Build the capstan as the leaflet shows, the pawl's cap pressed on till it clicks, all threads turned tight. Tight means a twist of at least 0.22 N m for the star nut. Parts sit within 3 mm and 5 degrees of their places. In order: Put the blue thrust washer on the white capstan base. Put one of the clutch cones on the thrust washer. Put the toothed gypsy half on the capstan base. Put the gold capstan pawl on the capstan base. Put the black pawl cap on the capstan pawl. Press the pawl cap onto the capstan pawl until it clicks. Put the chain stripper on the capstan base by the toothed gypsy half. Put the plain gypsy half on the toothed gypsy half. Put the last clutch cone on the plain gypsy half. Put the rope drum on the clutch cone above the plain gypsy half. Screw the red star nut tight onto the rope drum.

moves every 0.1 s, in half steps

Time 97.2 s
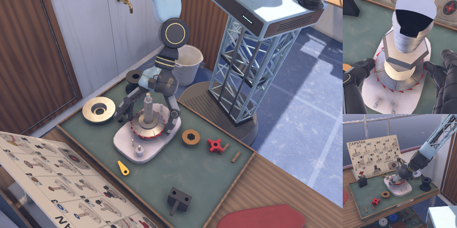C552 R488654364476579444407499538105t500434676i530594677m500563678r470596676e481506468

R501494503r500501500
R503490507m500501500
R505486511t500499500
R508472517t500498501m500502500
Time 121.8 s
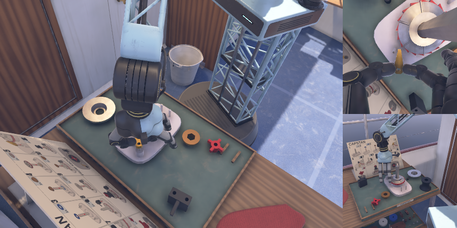C552 R483648342496599511596501527012t500479658i530594676m500515661r470596676e504509424

hold
hold
R500500500503502499500
R500500500504502501500
R501502498504502501500
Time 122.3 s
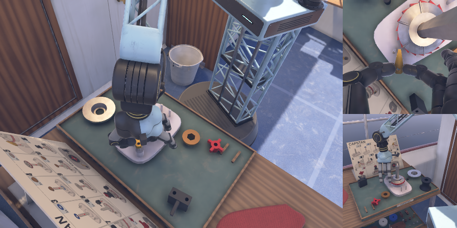C552 R483648342496599513597501526012t500479658i530594676m500515661r470596676e504509424

R501504498
hold
R499504502
R501504503
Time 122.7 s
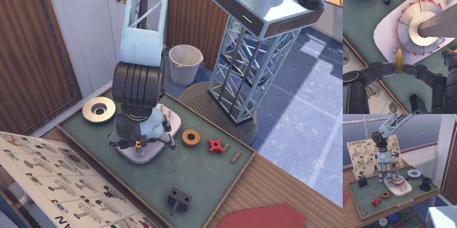C552 R483649342496599514597501526012t500479658i530594676m500515660r470596676e504510423

R502506501
R500506500
R500506500
hold
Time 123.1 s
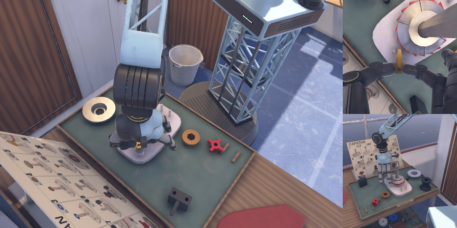C552 R483650342496599514597501526012t500479658i530594676m500515661r470596676e504511422

hold
hold
R500504500
R500510500
R500514500
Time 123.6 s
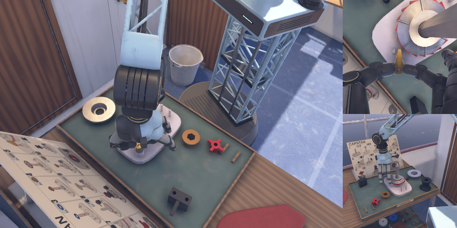C552 R483651342496599514597501526012t500479658i530594676m500515661r470596676e503511422

R500514500
R500512500
R500512500
hold
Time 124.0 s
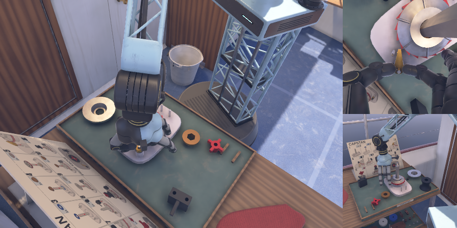C552 R483654342496599514597501526012t500480658i530594676m500515661r470596676e503513421

hold
hold
Rt500503498m500495497
R499502502500498500500t500500501m500499500
R499500502t500499500m500501500
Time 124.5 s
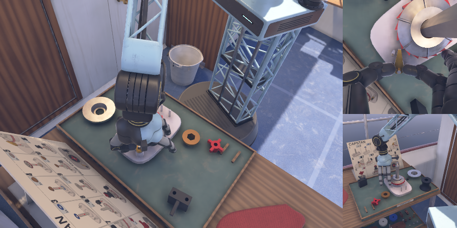C552 R483654342496599513596501526012t500479658i530594676m500515660r470596676e503513421

R499496502500500500500
R500486500t500498500m500502500
R500474500t500498500i500502499m500502500r500502499
R500454500t500496500i500514493m500506500r500514492
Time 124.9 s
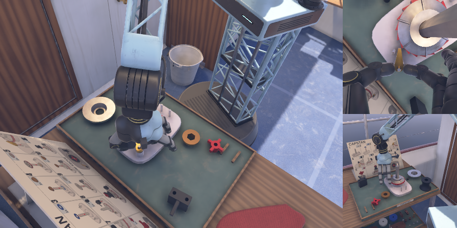C552 R483650342496599513597501526016t500478659i530595675m500517660r470597676e503511422

R499444502t500498500i500520489r500517490e514468515
R502458501i500517490r500516490
Ri500514490r500515489
Ri500511492r500512491
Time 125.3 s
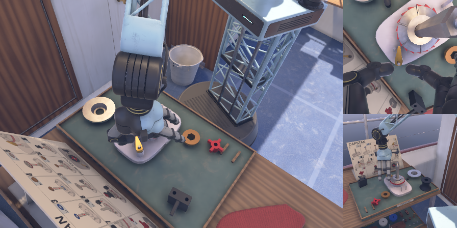C552 R483643342496599513597501526022t500476658i530617663m500522661r470618663e505507424

Ri500509494r500509493
Ri500505496
Rt500493508m500508507
Rt500474518i500501499m500529518
